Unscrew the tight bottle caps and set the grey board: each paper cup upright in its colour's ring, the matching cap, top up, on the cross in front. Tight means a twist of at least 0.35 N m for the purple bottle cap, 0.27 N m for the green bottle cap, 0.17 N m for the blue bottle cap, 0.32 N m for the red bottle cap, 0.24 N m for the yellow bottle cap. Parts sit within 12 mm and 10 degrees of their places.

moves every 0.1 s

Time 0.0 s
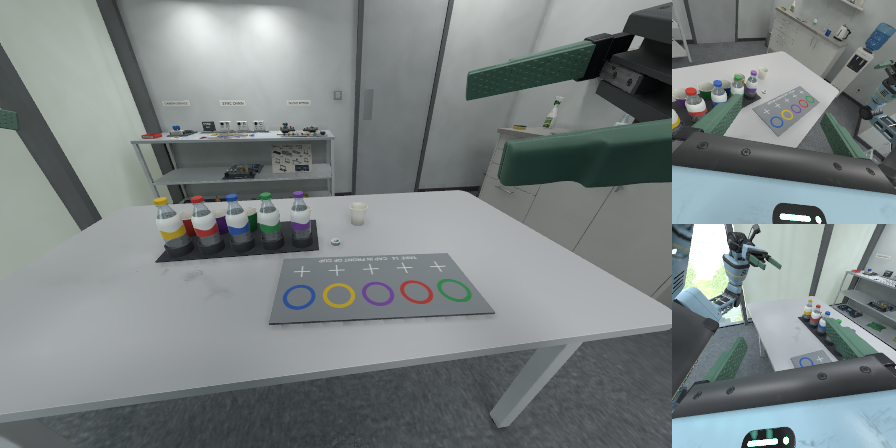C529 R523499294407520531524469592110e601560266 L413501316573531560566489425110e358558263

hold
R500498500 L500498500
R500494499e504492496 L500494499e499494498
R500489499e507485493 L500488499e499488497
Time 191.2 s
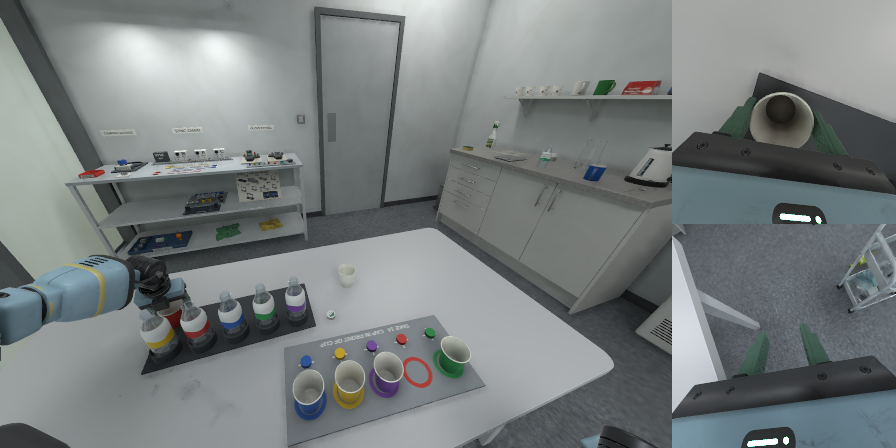C529 R628646279557582505509500400044e635578214 L370647377489597523590500543074e376564294

L500500500
L500500500500500500488
hold
hold
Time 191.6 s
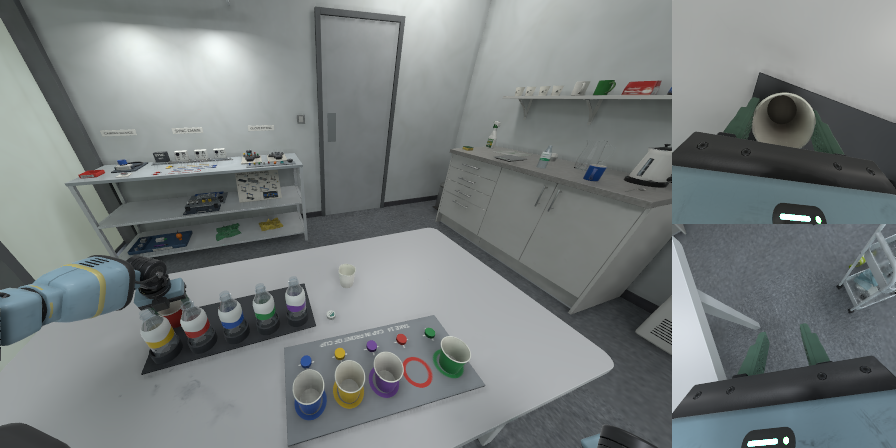C529 R628646279557582505509500400044e635578214 L370647377489597523590500543065e376564294

hold
hold
hold
L501486501
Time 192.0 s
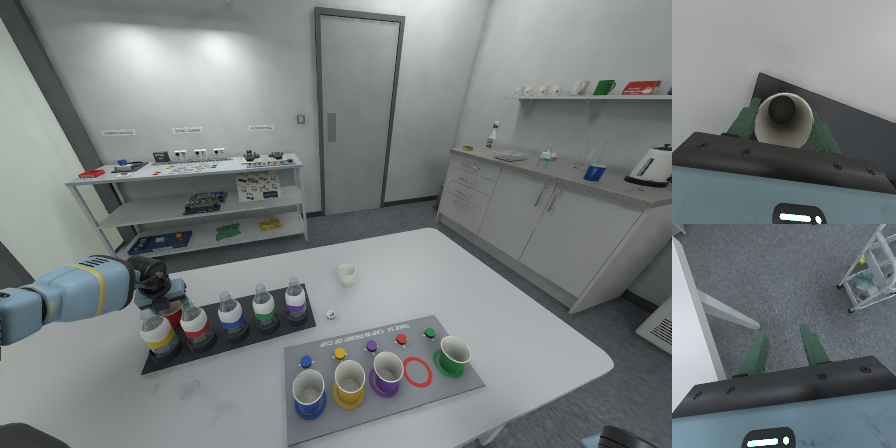C529 R628646279557582505509500400044e635578214 L370647377489597523590500543062e376564294

L505471502500501500500
L514457503500502500500
L524451505500504500500
L531448506500505500500
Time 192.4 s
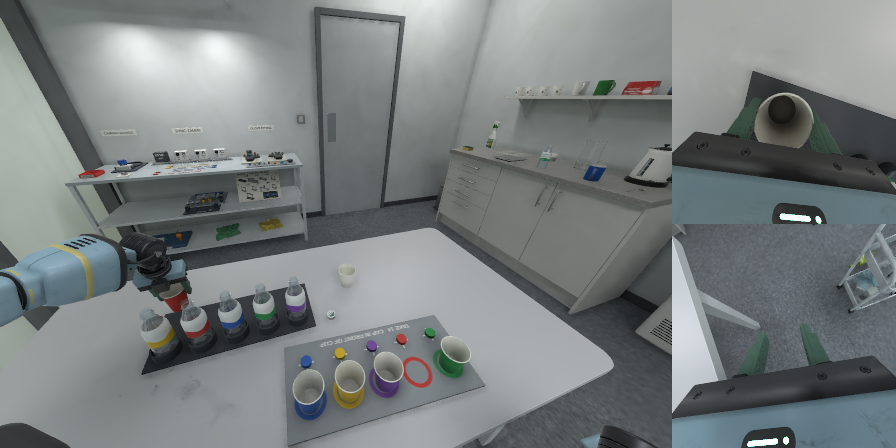C529 R628646280557582505509500400044e635578214 L377628379490597524592500539062e373557292

L535449505500507500500
L540453503499509500500
L545456502499510500500
L550463499500512500500
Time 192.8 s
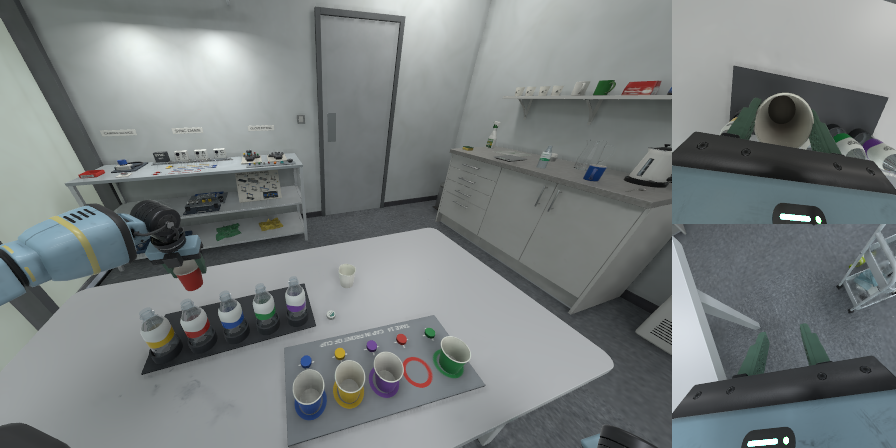C529 R628646279557582505509500400044e635578214 L396607380493597525597500525062e374552293

L554468497500514500500e508488509
L557476494500515500500e510490511
L561483491500516499500e512493513
L561491488499518499500
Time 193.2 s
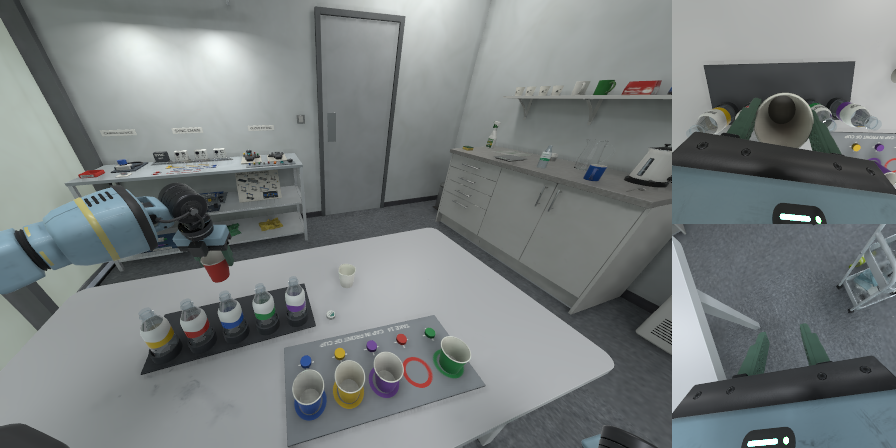C529 R628646279557582505509500400044e635577214 L421598376499596526600500502062e377547297

L562495488499519500500
L563499487500519500500
L563502486500519499500
L562501485500519499500
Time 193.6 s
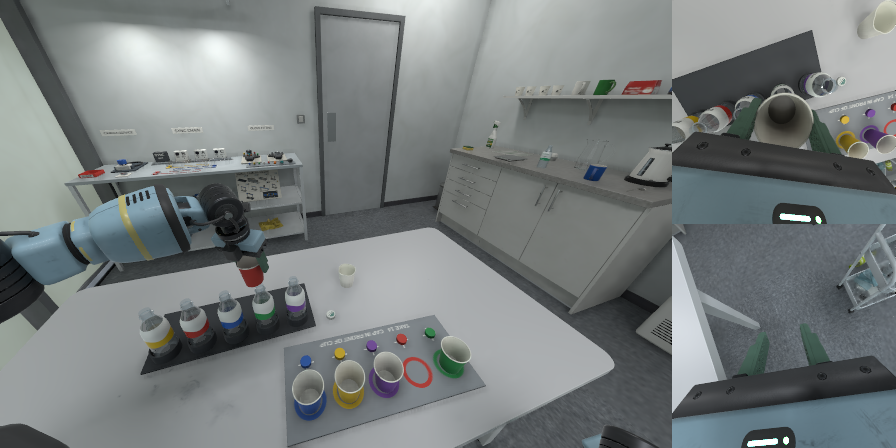C529 R628646279557582505509500400044e635577214 L444597371506597526597500477062e385547304

L562501485499519500500e528498519
L562501485500519500500e531497519
L563501486500519499500e533499518
L562502485500519499500e536501518
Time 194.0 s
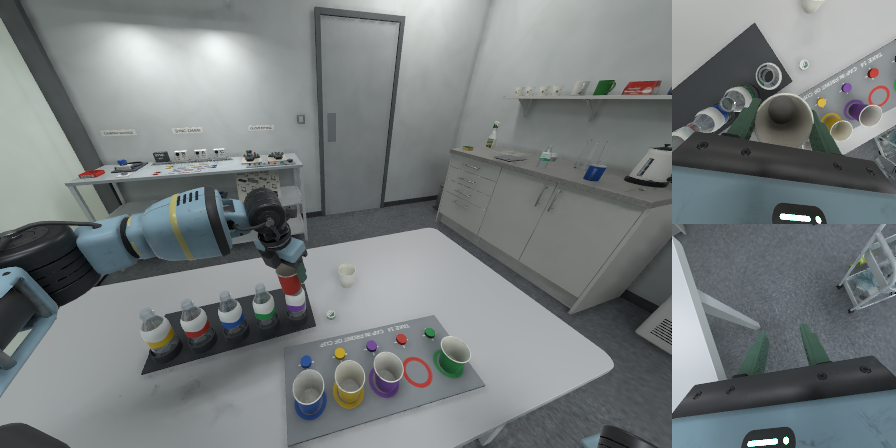C529 R628646279557582505509500400044e635578214 L475598364514597522585500448062e398547312

L562501485500519500500e539501517
L562501485500519500500e542501515
L562501485500518500500e545501513
L561506484500517500500e547503511
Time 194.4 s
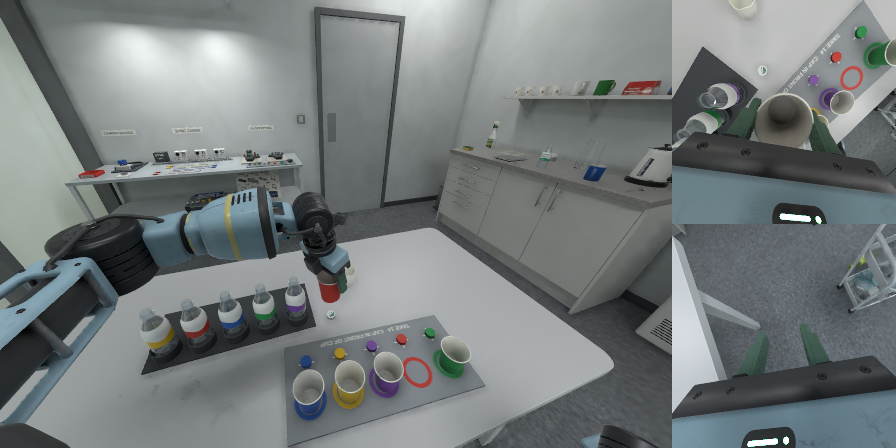C529 R628646279557582505509500400044e635577214 L501599357519597518567500426062e417548319

L560510483500516499500e547506508
L559514483500513499500e546508504
L557519483500510500500
L553526482500507500500
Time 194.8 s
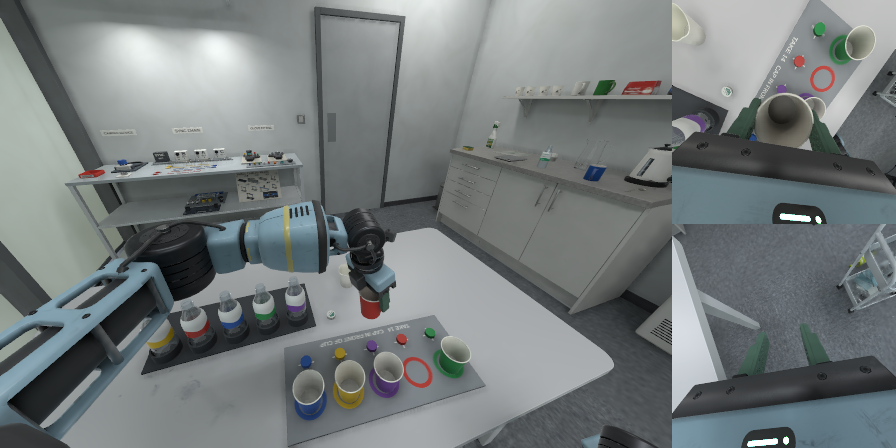C529 R628646279557582505509500400044e635578214 L527606349522597513553500415062e438551321

L551530481501505499500
L547536482
L544540482500499500500
L539543482500496500500
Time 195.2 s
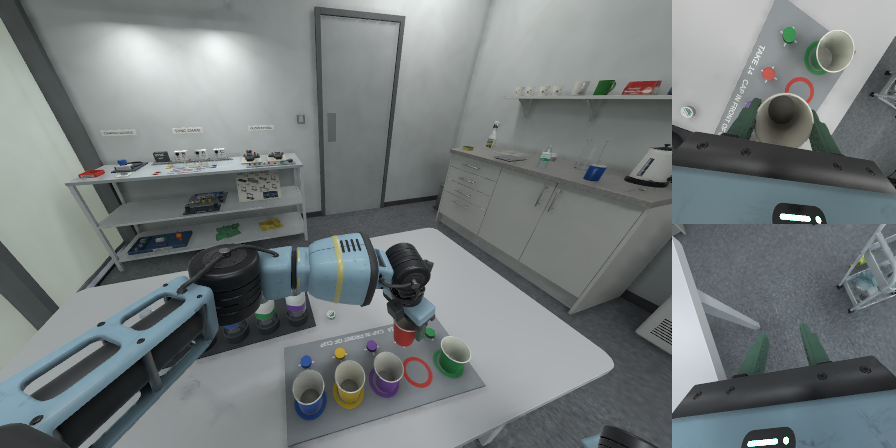C529 R628646279557582505509500400044e635578214 L544620342522597513551500414062e458559317

L534542483501494500500
L526535487501494499500
L518525491500496499500
L508513496500498500500
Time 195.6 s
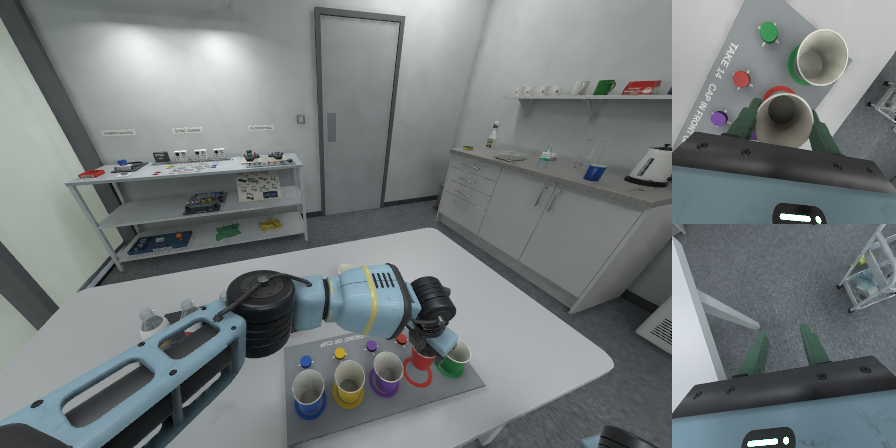C529 R628646279557582505509500400044e635578214 L557636336521597514557500418062e471568311

L502504499
hold
hold
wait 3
L499508500
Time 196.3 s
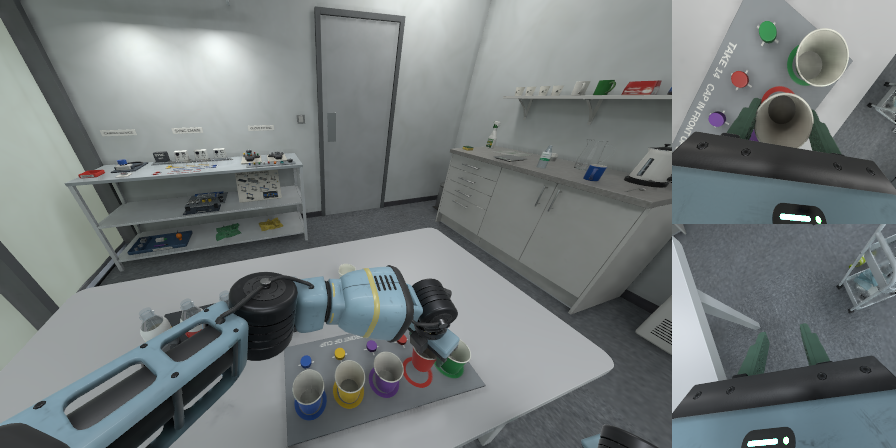C529 R628646279557582505509500400044e635578214 L557636336521597515557500418062e472568310

L498516500
L497521499
L498521500
L499518500
